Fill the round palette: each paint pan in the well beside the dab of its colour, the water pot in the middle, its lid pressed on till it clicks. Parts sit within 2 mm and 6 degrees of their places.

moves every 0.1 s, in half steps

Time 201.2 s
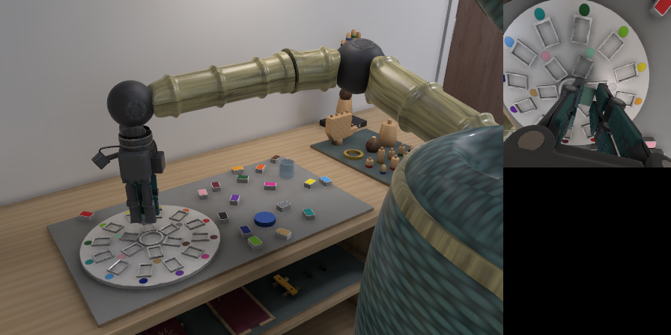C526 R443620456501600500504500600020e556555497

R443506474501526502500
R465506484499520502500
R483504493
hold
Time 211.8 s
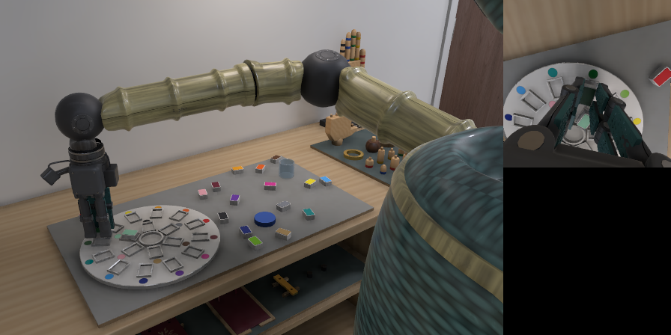C526 R421623447500600500492500600020e536558485

R500508500
R501518502
R499522502
R500520500
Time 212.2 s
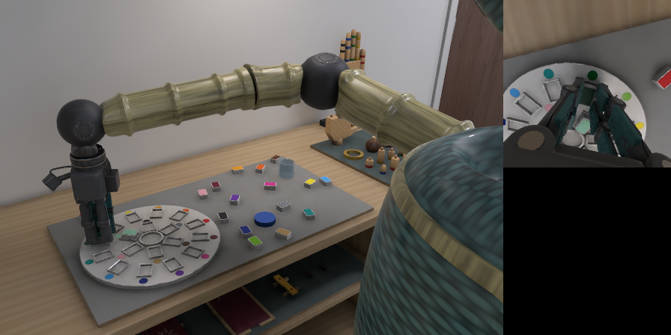C526 R421626448500600500492500600020e536560485

R501512498
hold
hold
R500500500500500500510
R500496500500500500505
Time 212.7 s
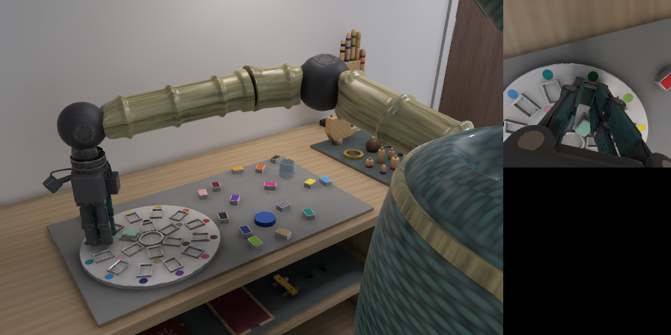C526 R421627448500600500492500600025e536560485

R500488500
R499480502500502500500
R489472516500510500500
R478470535500518500507
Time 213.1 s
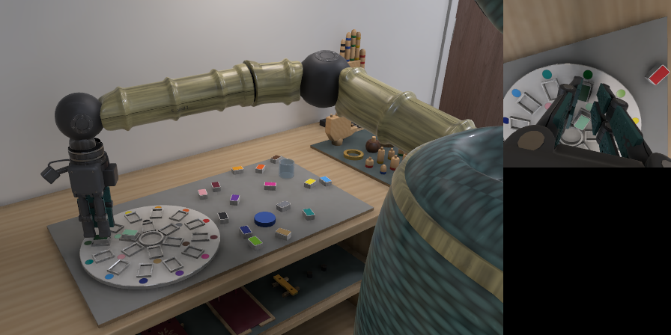C526 R420622450500600500497500600025e536559484

R460482562500526500500
R448498581500532500500
R447510585500534500500
R451514578502534501500
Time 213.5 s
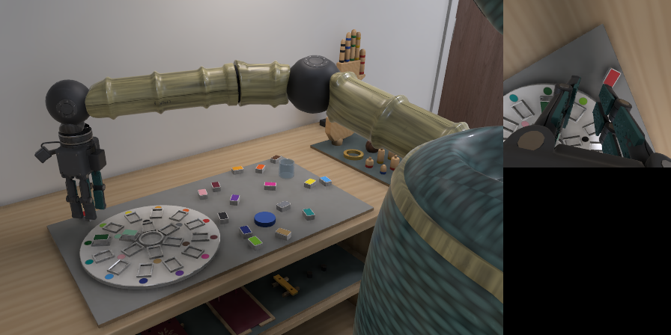C526 R409622467500600499521501598032e530560480

R463516560502528501500
R475520537502518501500
R489514518502510501500
R496504505
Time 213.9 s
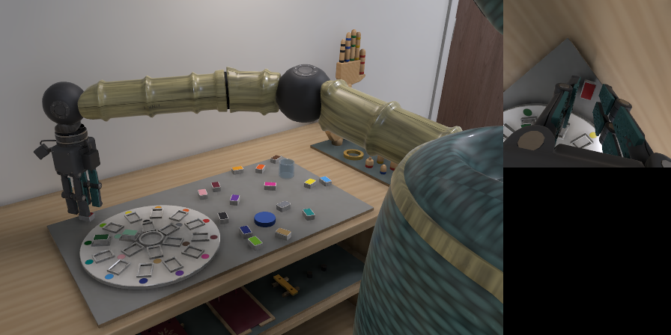C526 R405625474501600500532500595032e525564476

hold
hold
R500514500
R500524500
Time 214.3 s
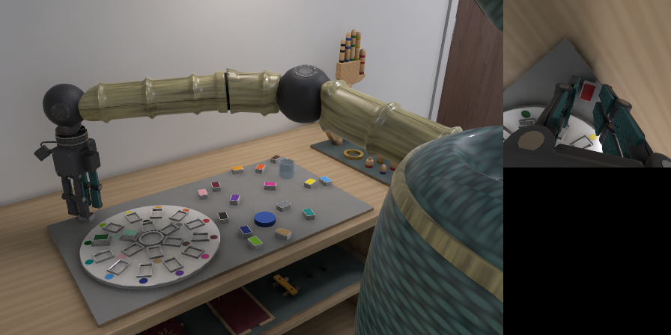C526 R405627474500600500532500595032e525564476

R500522500500498500500
R500514500
hold
R500502500500500500484
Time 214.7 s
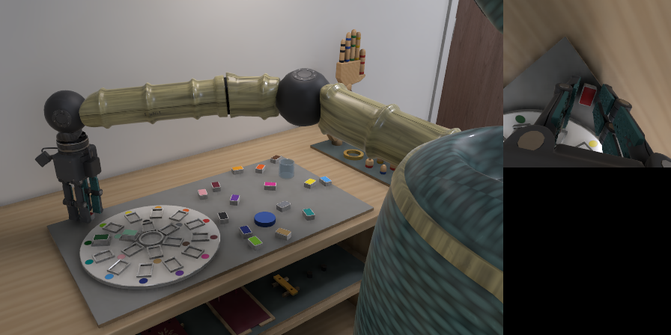C526 R404629474500600500532500595032e525566476

R500500500500502500500
hold
hold
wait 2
R500484500
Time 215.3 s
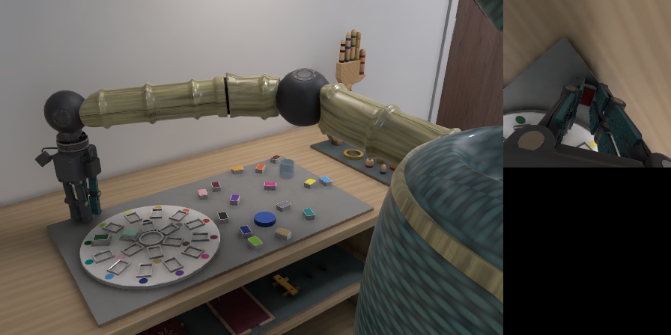C526 R404630474500600500533500595020e525566476

R504468499
R518466497500492500500
R535474493500480500500
R557480491500472500500
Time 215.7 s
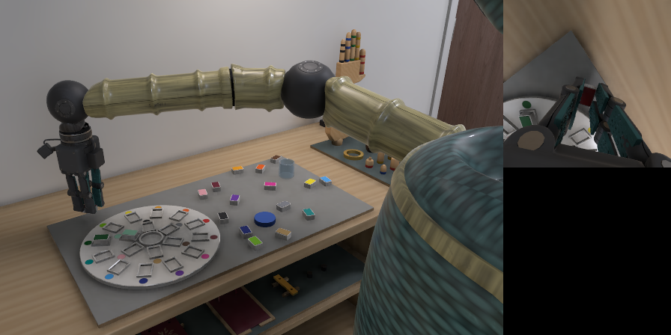C526 R408624474500600501526499597020e529562479

R576482488498468499500e571488557
R587484487498466499500
R586488489498466499500
R585490486498466499500
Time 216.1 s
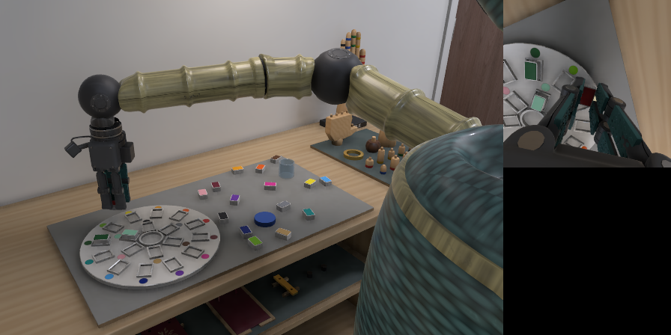C526 R426620471499600501501499600020e545558491

R587492487499466498500
R587494487499466498500
R585496486499466498500
R587498487499464498500
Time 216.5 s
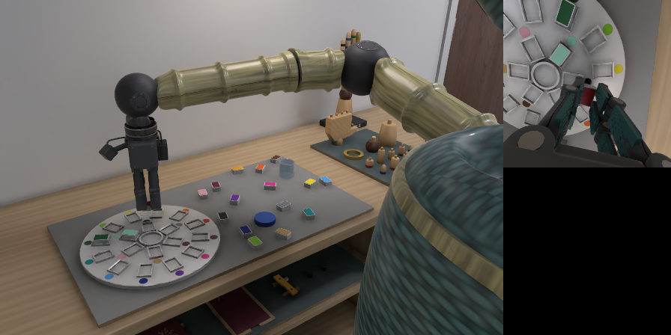C526 R444619468499600500476499597020e561556500

R587502487499464498500
R582504488501466498500
R574508487501466498500e561514525
R555512490499472498500e543518518
